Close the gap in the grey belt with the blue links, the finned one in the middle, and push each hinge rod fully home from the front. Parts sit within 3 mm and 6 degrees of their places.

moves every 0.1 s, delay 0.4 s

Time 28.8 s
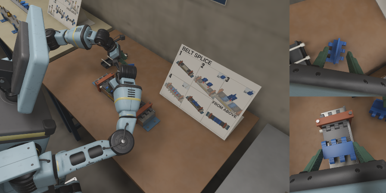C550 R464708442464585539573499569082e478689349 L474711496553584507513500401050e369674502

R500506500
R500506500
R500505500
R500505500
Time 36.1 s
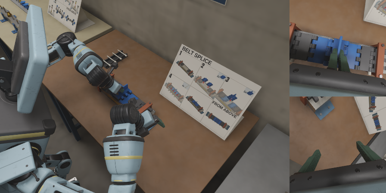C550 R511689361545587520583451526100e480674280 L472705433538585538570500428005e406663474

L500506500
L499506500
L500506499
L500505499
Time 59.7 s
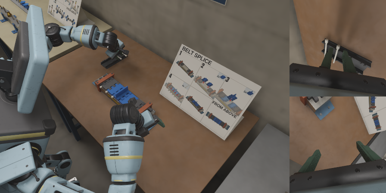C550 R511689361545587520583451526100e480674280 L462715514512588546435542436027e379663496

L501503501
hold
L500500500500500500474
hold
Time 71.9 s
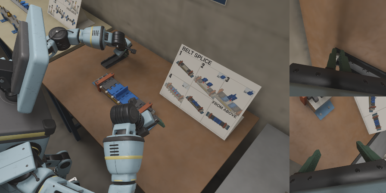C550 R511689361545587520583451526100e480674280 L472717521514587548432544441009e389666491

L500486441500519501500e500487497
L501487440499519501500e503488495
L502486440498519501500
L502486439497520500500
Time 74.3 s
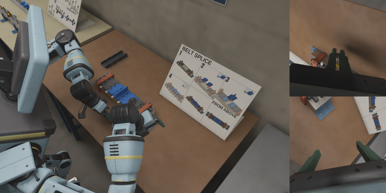C550 R511689361545587520583451526100e480674280 L460715394547588489436542564009e407657471

L502504503
L502502503
L502500502
L503500503
L504500504
L504500504
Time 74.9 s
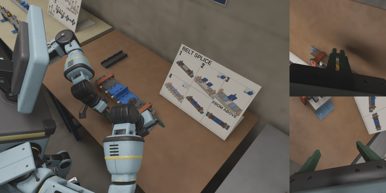C550 R511689361545587520583451526100e480674280 L461716395547588489436542564009e406658472

L503500504
L504500504
L503500503
hold
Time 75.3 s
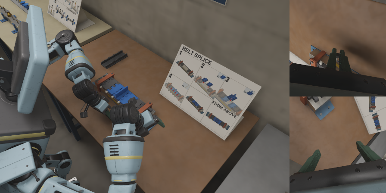C550 R511689360545587520583451526100e480674280 L462716397547588489436542564009e406658473

L500500501
hold
hold
L505500505
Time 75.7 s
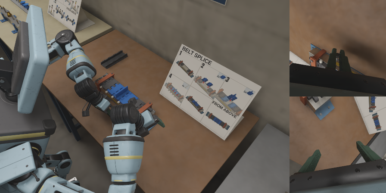C550 R511689361545587520583451526100e480674280 L464716398547588489436542564009e406659473

L511500510
L513500514
L514500515e496500505
L514500515e497498503
L514500515
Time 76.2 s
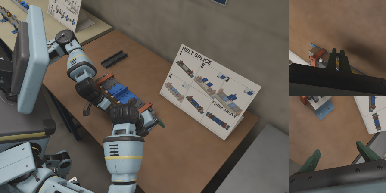C550 R511689360545587520583451526100e480674280 L465716400547588489436542564010e405659474

L514500514
L512500513
L509500510
L506500507
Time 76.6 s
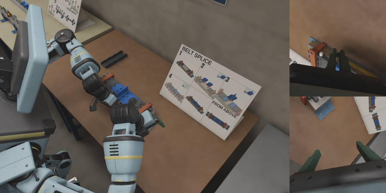C550 R511689360545587520583451526100e480674280 L471716406547588489436542564010e404659476

L502500504
L501500503
hold
hold
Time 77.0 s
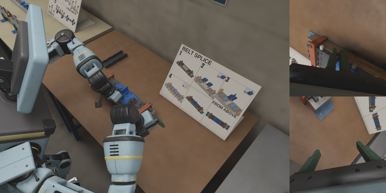C550 R511689360545587520583451526100e480674280 L476716410547588488436543564010e403661477

L500500501500500500500
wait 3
L500500501500500500515
hold
hold
L500501501
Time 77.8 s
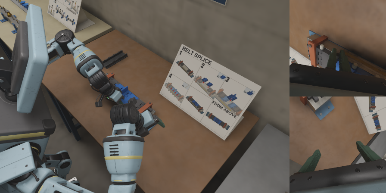C550 R511689360545587520583451526100e480674280 L476716410547588488436543564010e403661477

L499498501
L495491503501499500500
L489483506503502499500
L479477510508508498500
L471475520513513498536
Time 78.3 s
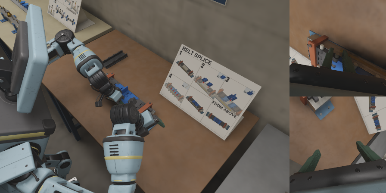C550 R511689360545587520583451526100e480674280 L476716410547587487436543564024e403661477

L466476534519519498500
L466476547522523498500e457477526
L470475554523525500500
L473474556524525502500
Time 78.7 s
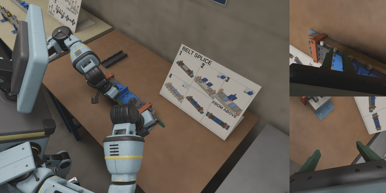C550 R511689361545587520583451526100e480674280 L471710413548587491440540569025e399656480

L475476554523523504500
L478479547519520504500
L483484534514514504500
L489491521509508503500
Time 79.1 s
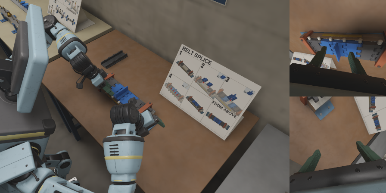C550 R511689361545587520583451526100e480674280 L457699431549587502468517593061e382647490

L496496509504504502500
hold
L500500501
hold
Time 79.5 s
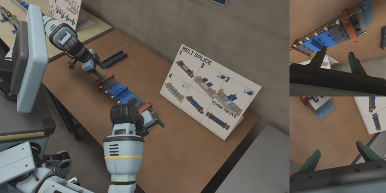C550 R511689361545587520583451526100e480674280 L448690451547587512496489599061e366645497

hold
hold
hold
hold
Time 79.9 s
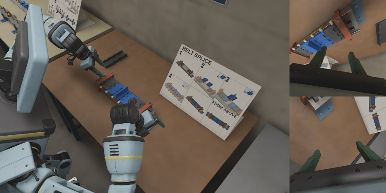C550 R511689360545587520583451526100e480674280 L447689453546588513500485599061e364645497

hold
hold
hold
hold
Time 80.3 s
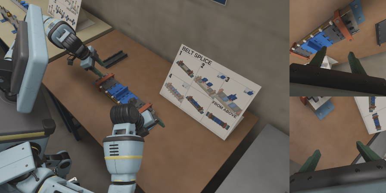C550 R511689361545587520583451526100e480674280 L446689453546588513500485599061e364645497

hold
hold
hold
hold
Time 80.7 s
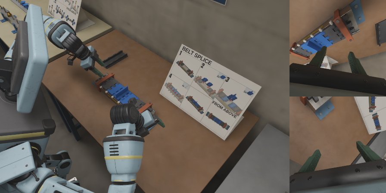C550 R511689361545587520583451526100e480674280 L446689453546588513500485599061e364645497

done
